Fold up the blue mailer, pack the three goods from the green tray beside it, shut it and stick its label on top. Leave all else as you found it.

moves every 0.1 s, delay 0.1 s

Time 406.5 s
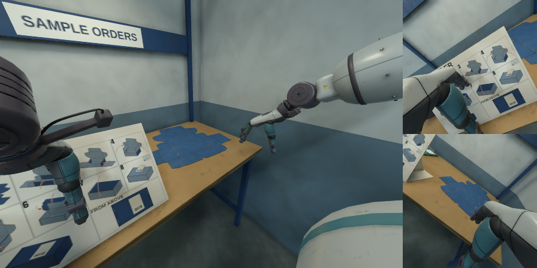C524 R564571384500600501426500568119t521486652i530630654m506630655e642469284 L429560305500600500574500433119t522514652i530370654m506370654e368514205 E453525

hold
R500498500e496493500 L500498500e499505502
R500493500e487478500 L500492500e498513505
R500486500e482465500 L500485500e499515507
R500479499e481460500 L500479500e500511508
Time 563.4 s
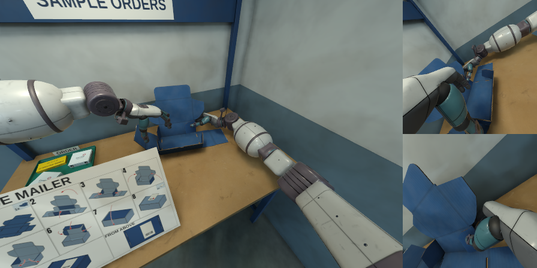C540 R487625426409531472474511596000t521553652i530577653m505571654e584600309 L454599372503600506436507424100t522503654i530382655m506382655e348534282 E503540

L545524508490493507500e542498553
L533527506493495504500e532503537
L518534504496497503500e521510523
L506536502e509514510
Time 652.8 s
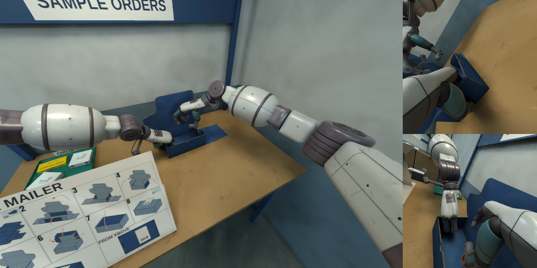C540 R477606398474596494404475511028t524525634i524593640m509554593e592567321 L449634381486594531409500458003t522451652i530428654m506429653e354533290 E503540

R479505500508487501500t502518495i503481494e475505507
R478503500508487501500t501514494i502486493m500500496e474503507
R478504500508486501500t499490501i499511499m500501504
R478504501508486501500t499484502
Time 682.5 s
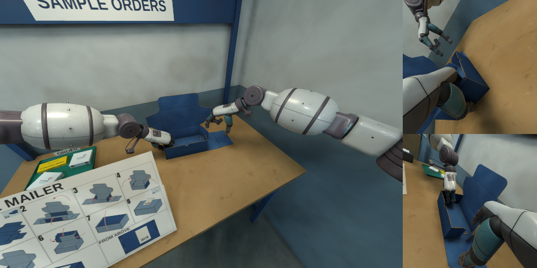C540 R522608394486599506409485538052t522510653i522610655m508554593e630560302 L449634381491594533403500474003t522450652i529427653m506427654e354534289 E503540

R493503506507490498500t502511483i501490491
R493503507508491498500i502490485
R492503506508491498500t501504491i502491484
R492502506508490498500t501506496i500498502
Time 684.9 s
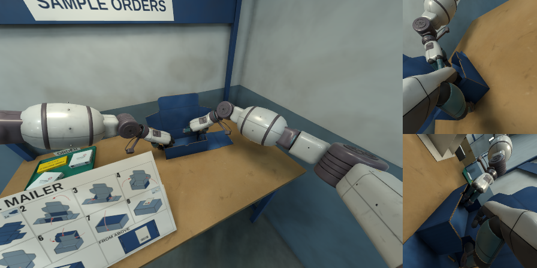C540 R488626405473586544405483474027t524525633i525591635m508554592e603579313 L448634381491594533403500474003t521451652i529427653m506427653e353534289 E503540

R485500504
R499498501
R513495496 Lt500474489
R522490494
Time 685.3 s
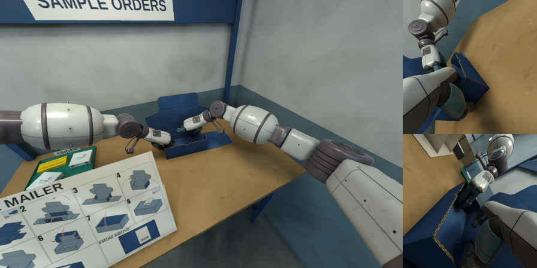C540 R483625406473586544405483474027t524525633i525591635m508554592e602579314 L449634381491594533403500474003t522450652i529427653m506427653e354534289 E503540

R524485497
R523481501e516489496
R521479504
R524480505498501499500
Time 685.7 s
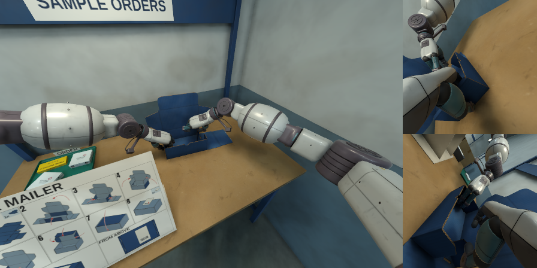C540 R493619406472585544405483474027t524525633i525591635m508554592e609575311 L448634381491594533404500474003t521450652i529427653m506427653e353534289 E503540

R534489503493504498500
R545496503488507496500e517485495
R550500503485508495500e516483495
R549501505485509495500e513484497
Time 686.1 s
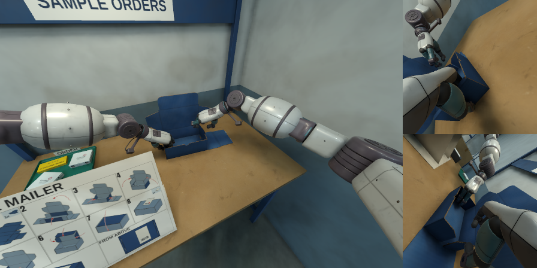C540 R508615407478591536403484482027t524525633i525591635m508554592e616570309 L448634381491594533403500474003t521451652i529427653m506427653e353534289 E503540

R545506508484509496500e506488500
R543509513484509496500
R539510517485509496500
R536513518485509495500
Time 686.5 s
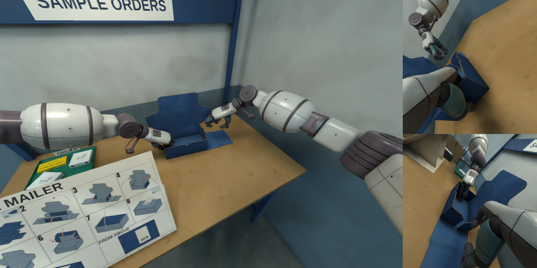C540 R527617410487598517401487498027t524525633i525591635m508554592e616566310 L449634381491594533403500474003t521451652i529427653m506427653e353534289 E503540

R533518517486509496500
R527523514489507496500e484499510
R516530508494504497500e488505506
R505528504e491508502
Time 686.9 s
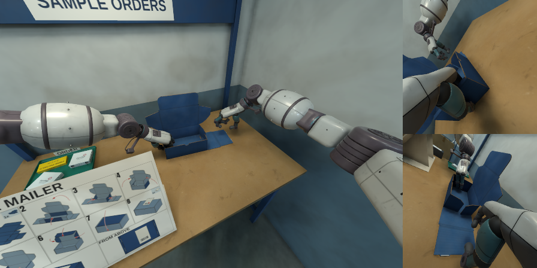C540 R540625415493600501401493511027t524525633i525591635m508554592e610566314 L448634381491594533403500474003t521451652i529427653m506427653e353534289 E503540

R500519500
R500506500
hold
R500500500
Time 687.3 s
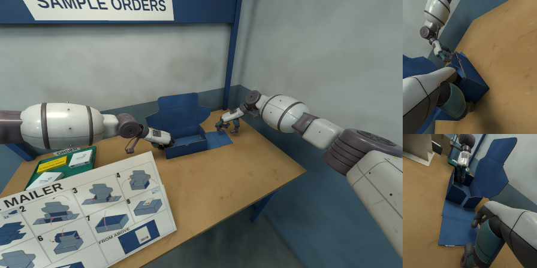C540 R541632416493600500401493511027t524525633i525591635m508554592e609568314 L449634381491594533403500474003t521451652i529427653m506427653e353534289 E503540

R500502501 L500501500
R501512504 L500505500
R501520506500499500500 L500508500
R501522505
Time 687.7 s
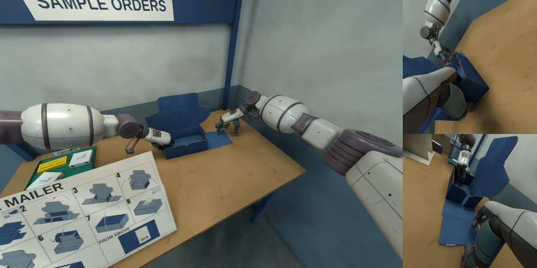C539 R541635417494600501401494511027t524525633i525591635m508554592e606571315 L449635382491594533403500474003t521451652i529427653m506427653e353534290 E503540

R499517502
R495510499500500500500 L499507500
R491504498 L500507500
R488504497 L501507501
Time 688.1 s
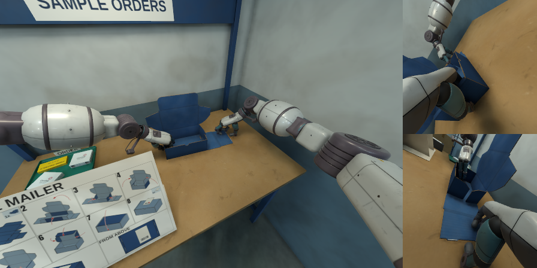C539 R540640418493600501401493510026t524526633i525590634m508554592e604573315 L448635382491594534404500474003t521451652i529427653m506427653e353534290 E503540

R488504497i500501501 L502507501
hold
R494504499t502501500
R494501500500500502500e502498500
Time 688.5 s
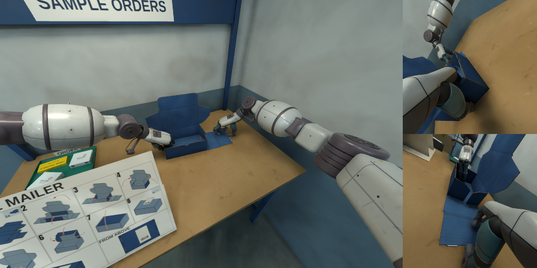C539 R538639417494600501401494510028t522524634i525591635m508554593e604573315 L448635382491594534404500474003t521451652i529427652m506428653e353534290 E503540

R494497500500500503500t503502499e503498499
R495493500500501506500t504503499 Lt505472487i500513495m501507497
R495490500501501510500t504504498
R495489499501501514500
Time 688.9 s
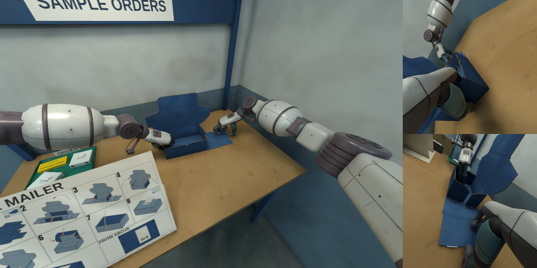C539 R537637417489599501401488510030t522522635i525591635m508554593e606573314 L449635382491594533404500474003t521451652i529427652m506428653e353534290 E503540

R495491499501500514500t505505497
Rt505506497
Rt505506497
R493501499500501501500t504506497
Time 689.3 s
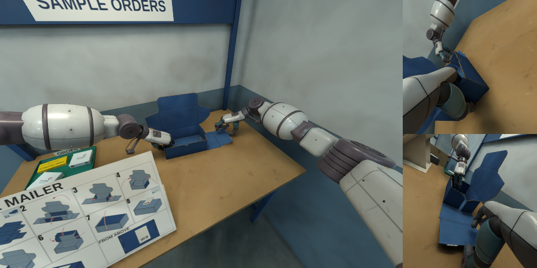C539 R537634417475597502404475509029t523523634i525591635m508554593e607576312 L448635382491594533404500474003t521451652i529428652m506428653e353534290 E503540

hold
Rt504507497
hold
R491500499500500502500
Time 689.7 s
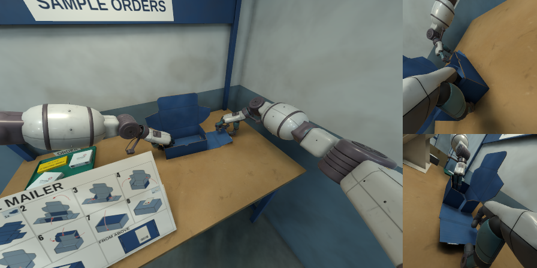C539 R537633417475597503404474510028t524525633i525591635m508554592e608576312 L448635382491594533404500474003t521451652i529428652m506428653e353534290 E503540

R489493498500498506500
R487487496500496509500
R484484495500494511500
R480484493500492510500t504505499
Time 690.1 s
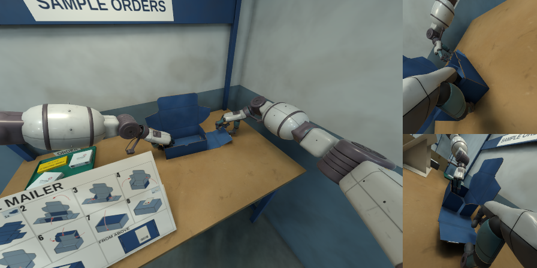C539 R536629416467594502406467505026t524526631i525591635m508554592e606577312 L448635382490594534404500474003t521451652i529428652m506428653e353534290 E503540

R476485491500491508500e490500506
R472488490500491504500
R468494489500492498500t503500504
R469500490500494493500
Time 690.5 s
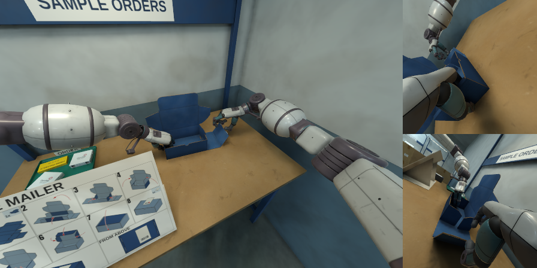C539 R527621412459591497409459493021t526531629i525591635m508554592e602575315 L449635382491594534404500474003t521451652i529427652m506428653e354534290 E503540

R480504493t502496505
R497505498500501499500t501493506
R519502504499505504500t500492505
R534495508499507507500t498495503e520503489
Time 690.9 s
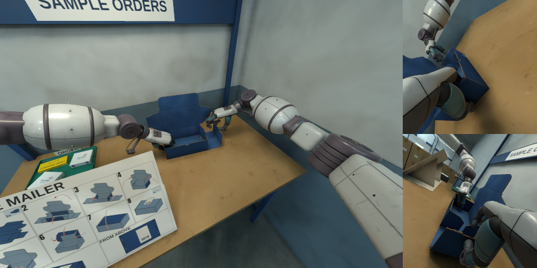C539 R523621410465594496407465491025t527527634i525591635m508554593e604575315 L449635382491594534403500474003t521451652i529427652m506428653e354534290 E503540

R540500507500508507500t498496501e523504487
R539508506500508505500t498498500
R538514506500508503500t498501498
R533515505500507502500t499502498
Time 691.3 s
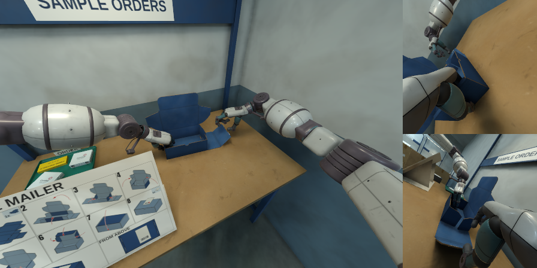C539 R537621413457590500410457501030t525523636i525591635m508554593e611578310 L449635382491594534403500474003t521451652i529427652m506428653e354534290 E503540

R520511503500505501500t499502498
R506504501500502500500
hold
hold
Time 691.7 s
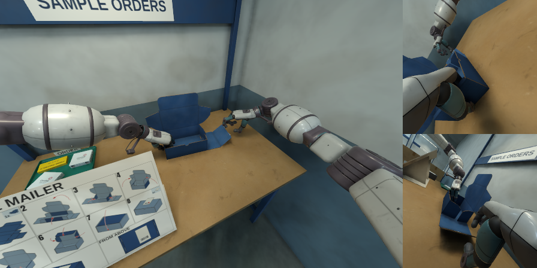C539 R544624413456590503410456506027t524525633i525591635m508554593e614579307 L449635382491594534403500474003t521451652i529427652m506428653e354534290 E503540

hold
hold
R500502502
R500502503
R500502502
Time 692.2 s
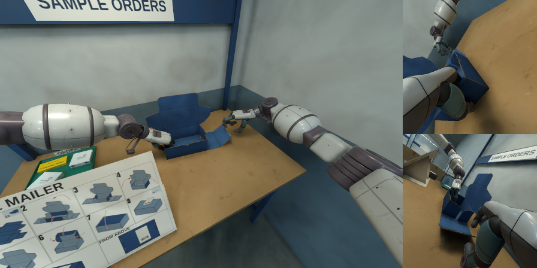C539 R544624414456590503410456506027t524525633i525591635m508554593e614579308 L449635382491594534403500474003t521451652i529427652m506428653e354534290 E503540

hold
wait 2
Rt500499502i500502503m500500502
Rt501492511i500512513m499502518
Rt500478519i502526519m498523546
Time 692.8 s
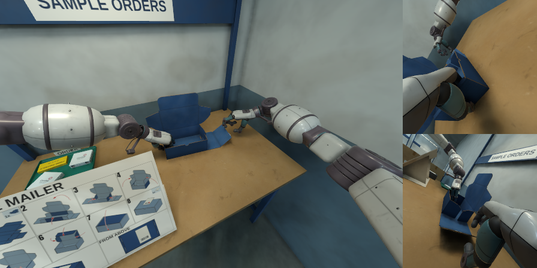C539 R544624414456590503410456506031t524523637i525595641m508554597e614579308 L449635382491594534403500474003t521451652i529427652m506428653e354534290 E503540

Rt499468516i503528514m497560556
Rt498472508i505521505m498570541
Rt498484500m500545517
Ri502506499m500522501
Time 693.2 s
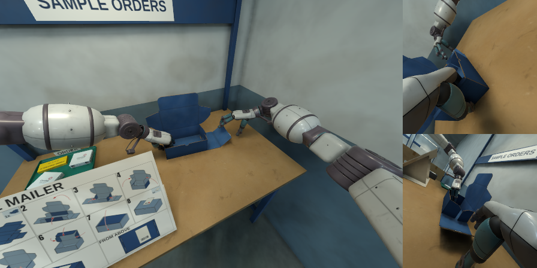C539 R544624414456590503410456506113t523490653i529626654m505620655e614579308 L449635382491594534403500474003t521451652i529427652m506428653e354534290 E503540

Rt499496499m500510499
hold
hold
hold
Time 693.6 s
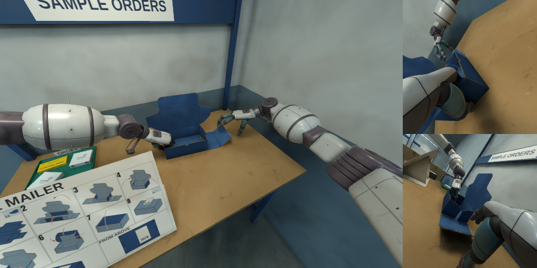C539 R544624414456590503410456506119t522486652i529630654m506630654e614579308 L449635382491594534403500474003t521451652i529427652m506428653e354534290 E503540

R493505499504503504500t500501500i500497501m500499500
R486508497507505508500t500504501i500494501m500495500e513519483
R481510494507505509500t500507501i500494501m500492500e512521482
R477505494506502507500t500509501i500495500m500495500
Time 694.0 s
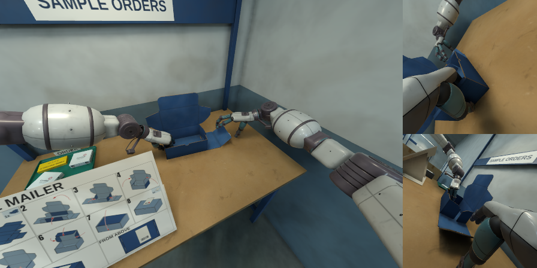C539 R539626413450586511414449507115t521489652i529623655m506625654e617584303 L449635382491594534403500474003t521451652i529427652m506428653e353534290 E503540

R475505492503499504500t500508501i500496500m500494500
R474504492501497502500t500505500i500496499m500495500
R475504491500496502500t501508501i500496500m500496500
R475503491500496501500t501517501i500491501m500494500
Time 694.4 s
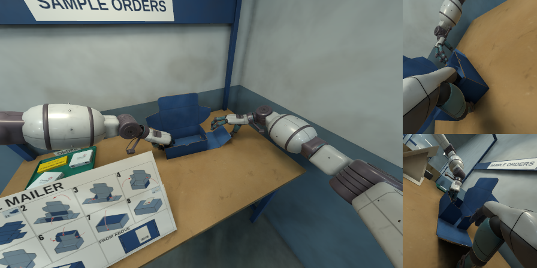C539 R529626409447584512416446503100t520498653i529618654m506619654e616588302 L449635382491594534403500474003t521451652i529427652m506428653e354534290 E503540

R476503492500496501500t501500500i501500500m500499500
R477502493500496501500t501495500e493501504
R486502496t500489499
R494500498t501492499i500502500
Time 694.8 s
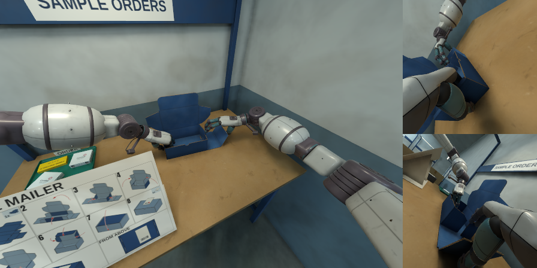C539 R521627406446584510416446499098t520499653i530618654m506618654e614589303 L449635382491594534403500474003t521451652i529427652m506428653e354534290 E503540

R494492498499500500500
R490482498
R487474498500500499500t502499500
R486475496
